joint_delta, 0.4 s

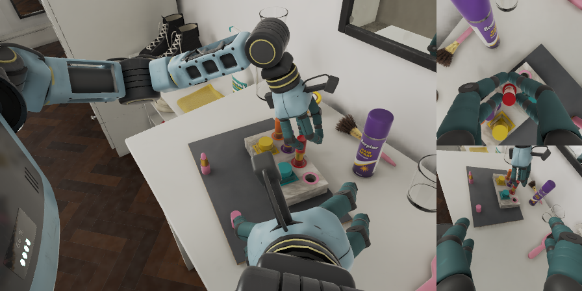R joints 28 36 -8 136 73 -94 62, 424 -111 252, 39 64 -66, 92 -23 32, 112, tips 19 -66 131, 19 66 131, -19 66 131, -19 -66 131. L joints 53 29 -42 89 55 -89 88, 590 131 118, 32 -26 -91, -65 -76 -1, 0, tips 19 5 131, 19 -9 130, -19 -17 131, -19 17 131. Torso joints 621. Camera 305 -282 572, 16 71 -69, 95 -31 -10

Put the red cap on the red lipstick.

L487501497498494514496500t500498499i500503499m500505499r500496499
